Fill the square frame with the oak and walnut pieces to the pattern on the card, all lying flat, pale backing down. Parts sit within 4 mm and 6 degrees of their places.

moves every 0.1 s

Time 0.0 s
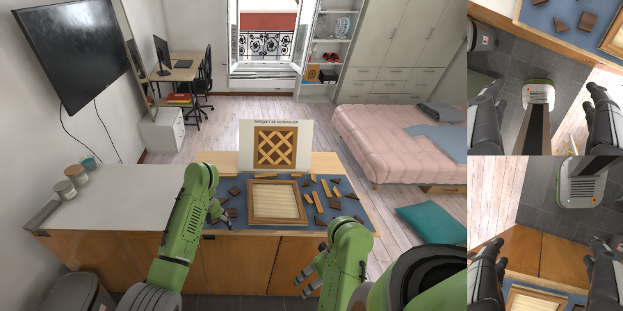C540 R566681315500600500405500469126t518426647i518574647m482574647r482426647e538642247 L477668351500600500595500532126t518574647i518426647m482426647r482574647e460621277 E481540

R499499499 L499499499
hold
Re500506501
Re501508503 Le500499501
hold
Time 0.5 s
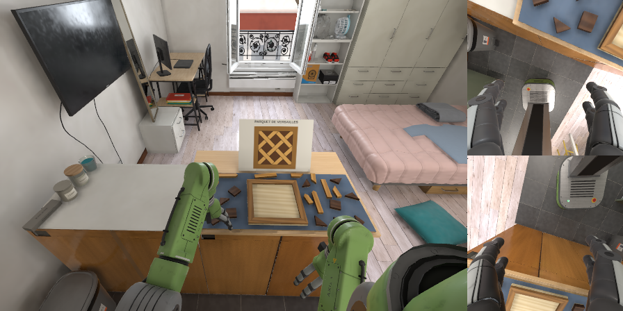C540 R566680315500600500405500468126t518426647i518574647m482574647r482426647e538643247 L477667351500600500595500532126t518574647i518426647m482426647r482574647e460620277 E481540

hold
hold
hold
B501500499
B505497496
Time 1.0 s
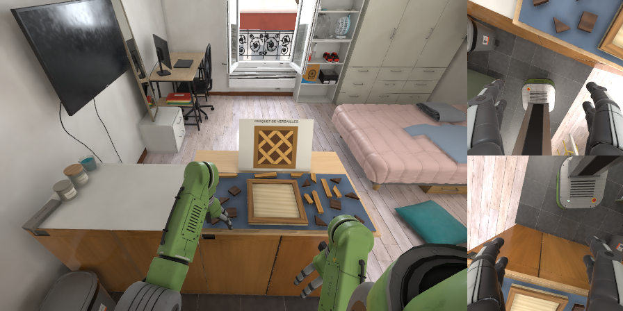C540 R566680315500600500405500468126t518426647i518574647m482574647r482426647e538643248 L477667351500600500595500532126t518574647i518426647m482426647r482574647e460619277 E481540

B512493491
B521489485
B528485479
B535480473
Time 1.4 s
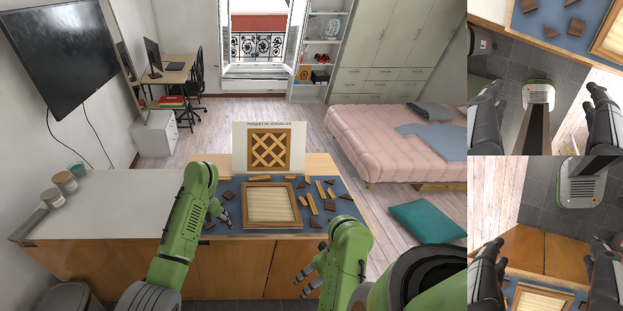C539 R566679316500600500405500468126t518426647i518574647m482574647r482426647e538643250 L477666352500600500595500532126t518574647i518426647m482426647r482574647e460620279 E481540

L501502503 B541477469
B546474465
B550471461
B553469459
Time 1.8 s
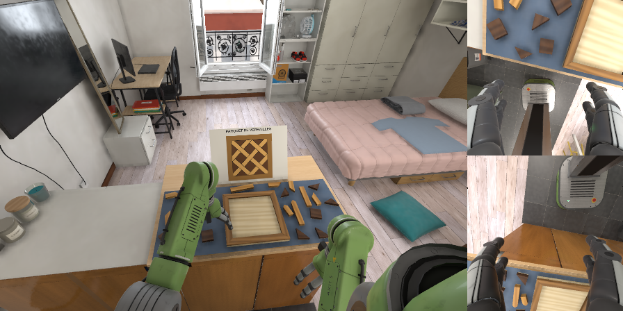C539 R566680315500600500405500468126t518426647i518574647m482574647r482426647e539643248 L477667351500600500595500532126t518574647i518426647m482426647r482574647e460620277 E481540

B555468457
R501500499 B556468457
B556468457
B555469458
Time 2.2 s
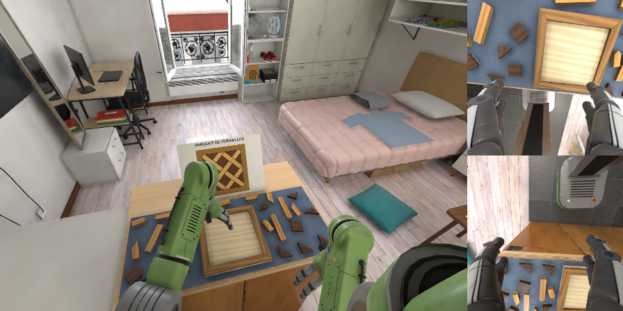C540 R566680315500600500405500468126t518426647i518574647m482574647r482426647e538643247 L477667351500600500595500532126t518574647i518426647m482426647r482574647e460620277 E481540

B552470460
B548472463
B543475466
B538479470
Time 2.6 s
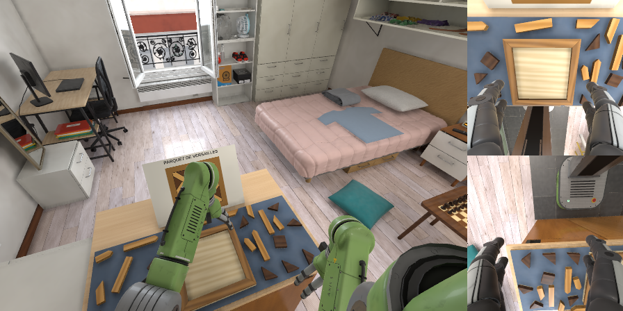C540 R566680314500600500405500468126t518426647i518574647m482574647r482426647e538643246 L477667350500600499595500532126t518574647i518426647m482426647r482574647e460620275 E481540

B532482475
B525486481
B518491487
B509495493
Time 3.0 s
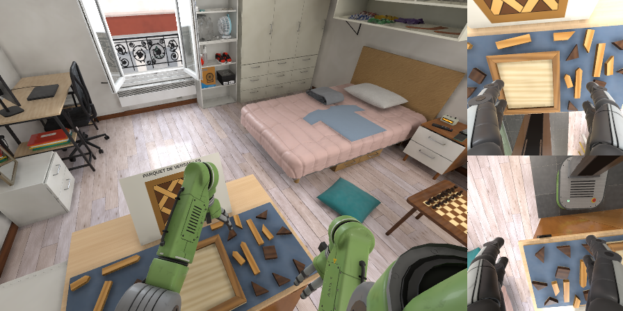C540 R565680314500600500405500468126t518426647i518574647m482574647r482426647e537643246 L477667350500600499595500532126t518574647i518426647m482426647r482574647e459620275 E481540

hold
hold
hold
hold
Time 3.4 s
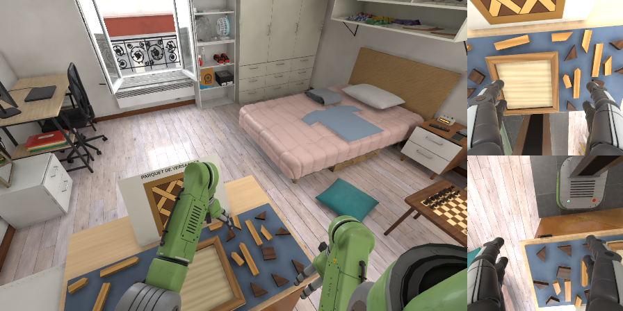C539 R566680315500600500405500468126t518426647i518574647m482574647r482426647e538643248 L477667351500600500595500532126t518574647i518426647m482426647r482574647e460620277 E481540

hold
hold
hold
hold
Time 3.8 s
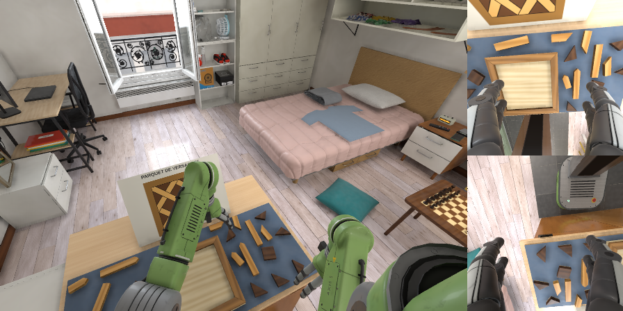C540 R566680315500600500405500468126t518426647i518574647m482574647r482426647e538643247 L477667351500600500595500532126t518574647i518426647m482426647r482574647e460619276 E481540

hold
hold
hold
Re501505503 Le500499501
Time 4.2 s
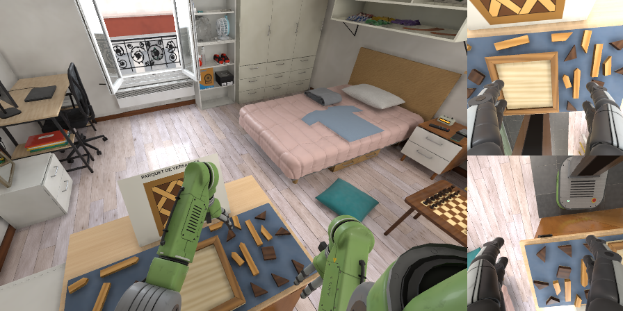C539 R566680315500600500405500468126t518426647i518574647m482574647r482426647e538643248 L477667351500600500595500532126t518574647i518426647m482426647r482574647e460620277 E481540

R499498500
R499494500
R499489499
R500489498
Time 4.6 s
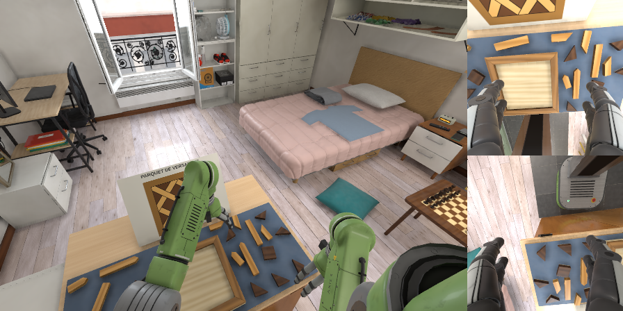C540 R566677315500600500405500468126t518426647i518574647m482574647r482426647e538642248 L477666351500600500595500532126t518574647i518426647m482426647r482574647e460619277 E481540

R500490498
R500494498
hold
hold
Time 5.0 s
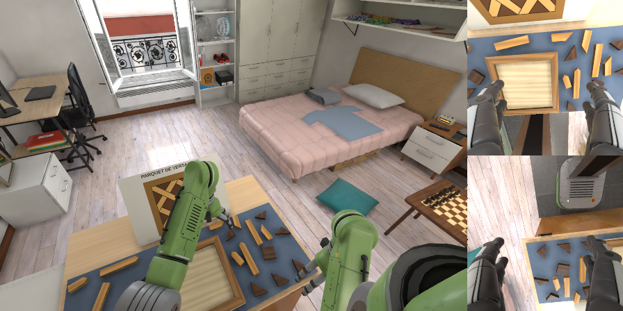C540 R566674315500600500405500468126t518426647i518574647m482574647r482426647e538640249 L477666351500600500595500532126t518574647i518426647m482426647r482574647e460619277 E481540

hold
hold
hold
R499499497
hold
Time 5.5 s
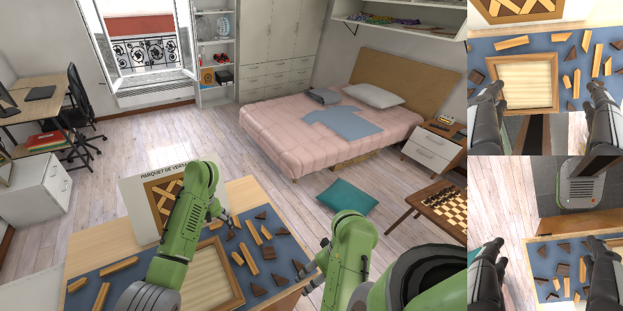C540 R566674315500600500405500468126t518426647i518574647m482574647r482426647e538640248 L477666351500600500595500532126t518574647i518426647m482426647r482574647e460619277 E481540

hold
R499499499
hold
R499500499 L499500499
R499505499 L499504499
R499511499e500511500 L499511499e500513501
R500519499e500519500 L500519499e500521501
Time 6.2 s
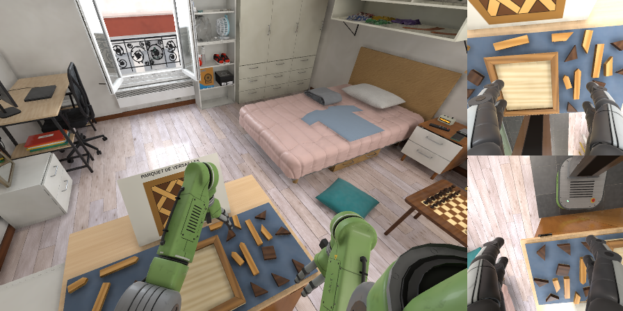C539 R566676315500600500405500469126t518426647i518574647m482574647r482426647e538641248 L477667351500600500595500532126t518574647i518426647m482426647r482574647e460620277 E481540

R499525498e500525500 L500526498e500525500
R499527499e500527500 L499527499e500525500
R499526499e500525500 L499525499e500525500
R500523499e500523500 L499522499e500523500
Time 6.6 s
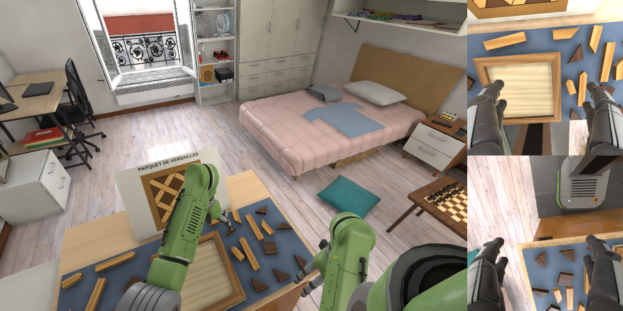C540 R565677315500600500405500468126t518426647i518574647m482574647r482426647e538641248 L477669351500600500595500532126t518574647i518426647m482426647r482574647e460620277 E481540

R500520498e500522500 L500520498e500522500
R499520498e500522501 L500521498e500522500
R499521499e500522501 L499521499e500522501
R500521499e500522501 L499521499e500521501
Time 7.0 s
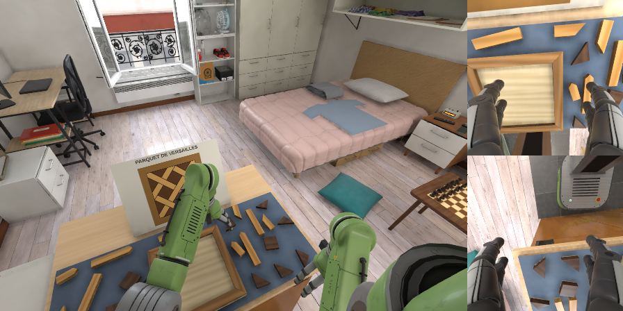C540 R565677315500600500405500468126t518426647i518574647m482574647r482426647e538641248 L477669351500600500595500532126t518574647i518426647m482426647r482574647e460620277 E481540

R500517499e500519501 L499517499e500519501
R500511499e501513501 L500511498e501515501
Re501506501 Le501507501
hold
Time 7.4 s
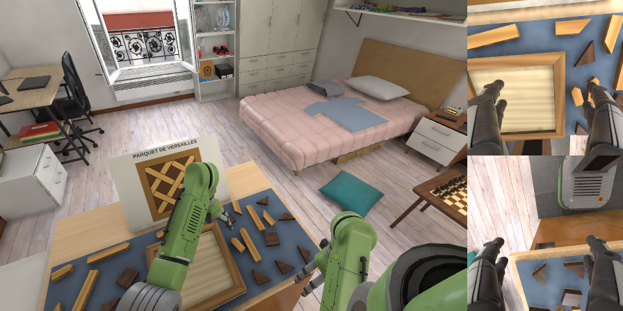C540 R566676315500600500405500468126t518426647i518574647m482574647r482426647e538641248 L477667351500600500595500532126t518574647i518426647m482426647r482574647e460620277 E481540

L499499499
hold
R499499499 L499500499
E505506
E526526
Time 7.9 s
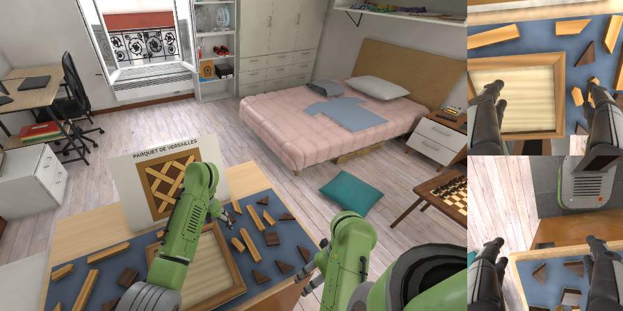C540 R566676315500600500405500469126t518426647i518574647m482574647r482426647e538641248 L477668351500600500595500531126t518574647i518426647m482426647r482574647e460620277 E482540

E555556
E579581
E586588
E570572
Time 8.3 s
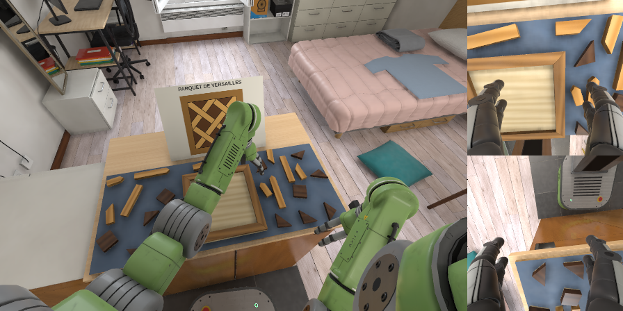C556 R586670296500600500400500495126t518426647i518574647m482574647r482426647e542635240 L511662355500600500600500505126t518574647i518426647m482426647r482574647e474615289 E497556

hold
hold
hold
hold
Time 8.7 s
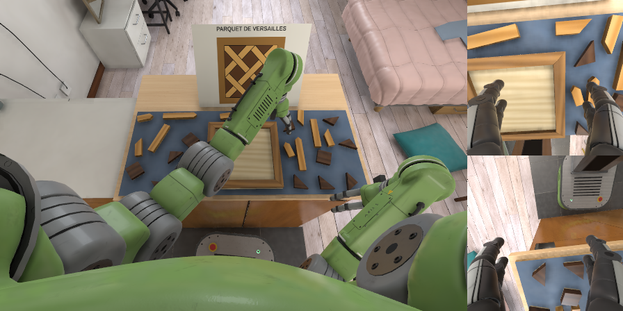C564 R595667285500600500401500510126t518426647i518574647m482574647r482426647e543633235 L529659354500600500600500490126t518574647i518426647m482426647r482574647e483612294 E505564

hold
hold
hold
R500500512t500505500i500495500m500495500r500505500 L495501503500493500500t500495500i500505500m500505500r500495500
R501501527500499500500t500510500i500490500m500490500r500510500 L491504508500484500500t500489500i500511500m500511500r500489500
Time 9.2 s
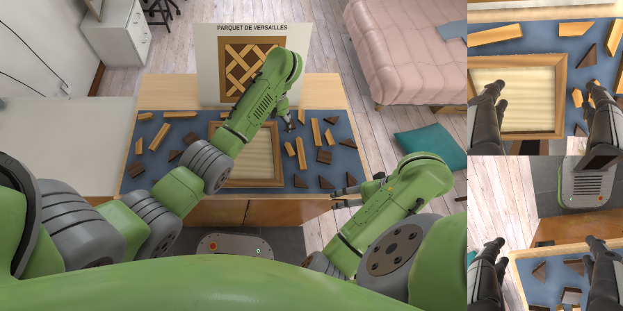C564 R595668288500600500401500510125t518429647i518571647m482571647r482429647e544633237 L528660355500600500600500497126t518571647i518429647m482429647r482571647e483612294 E505564

R500502545t500511500i500489500m500489500r500511500 L487507515500473500500t500488500i500512500m500512500r500488500
R498502558500499500500t500510500i500489500m500489500r500511500 L484508520500465500500t500490500i500511500m500511500r500489500
R493501565501498500500t500507500i500489500m500489500r500511500 L480510522500459500500t500493500i500511500m500511500r500489500
R487500564t500506500i500489500m500489500r500511500 L478511523501456500500t500495500i500511500m500511500r500489500
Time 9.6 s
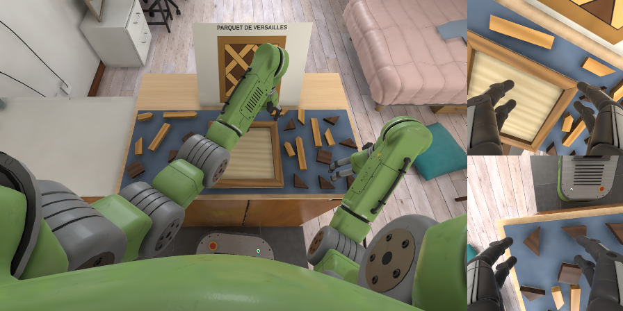C564 R594669313500600499400500508098t518442647i518556647m482556647r482444647e554633250 L521664363500600499588501548098t518558647i518444647m482444647r482556647e481613298 E505564

R478499549501498500500t500505500i500489500m500489500r500511500 L477511524501454500500t500495500i500511500m500511500r500489500
R472498536t500506500i500489500m500489500r500511500 L478510523501454500500t500494500i500511500m500511500r500489500
R475498538502498500500t500507500i500489500m500489500r500511500 L478508523501454500500t500493500i500511500m500511500r500489500
R482498549502498500500t500508500i500489500m500489500r500511500 L478507523501455500500t500492500i500511500m500511500r500489500
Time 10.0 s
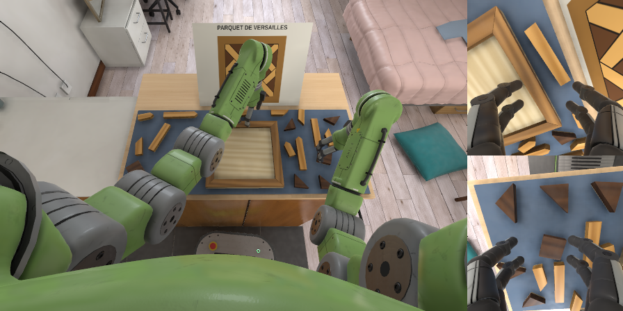C564 R585669331500600499400500505078t518450647i518543647m482543647r482457647e558634263 L512668374500600500538500592077t518550647i518457647m482457647r482543647e478614305 E505564

R486498557501498500500t500509500i500489500m500489500r500511500 L480507523501458500500t500491500i500512500m500512500r500488500
R487499558t500509500i500488500m500488500r500512500 L483509520500463500500t500491500i500512500m500512500r500488500
R488502553501498500500t500509500i500488500m500488500r500512500 L487509515501472500500t500491500i500512500m500512500r500488500
R489505546502498500500t500509500i500494500m500494500r500506500 L490508509501481500500t500490500i500506500m500506500r500494500
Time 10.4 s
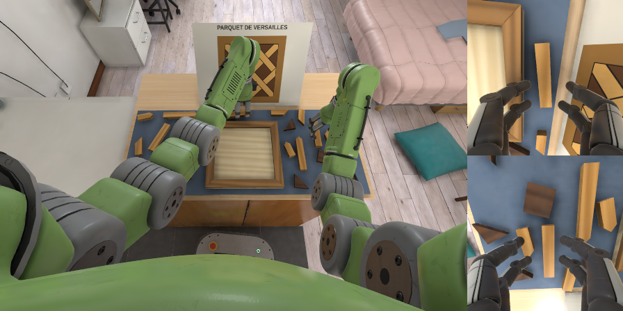C564 R580670354500600498400500502053t518461647i518530647m482530647r482470647e560630281 L506672381500600500491500600052t518539647i518471647m482471647r482529647e476611310 E505564

R491507534t500512500i500494500m500494500r500506500 L494504503501490500500t500488500i500506500m500506500r500494500
R493507522t500512499 L497500499t500488500
R497504511t500504499i500491498m500491498r500509498 Lt500494498i500512497m500512497r500488497
R499501503t500511497i500480494m500480494r500520494 Lt500498500i500501500m500501500r500499500
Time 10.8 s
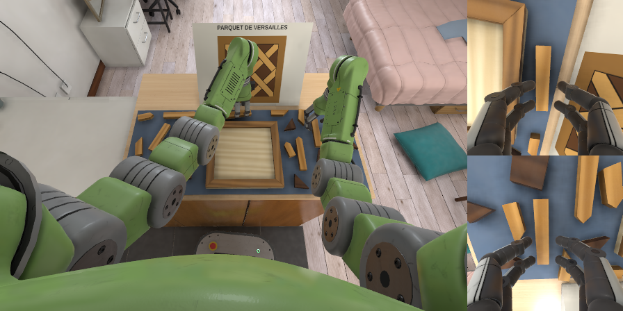C564 R578673364500600499400500502035t518472646i518523646m482523646r482477646e560626290 L505673382500600500485500599032t518527646i518479646m482479646r482521646e475612310 E505564

Rt500501500i500498499m500498499r500502499 Lt500498500
Rt500509499i500493498m500493498r500507498
Rt500498502i500511503m500511503r500489503
Li500499500m500499500r500501500
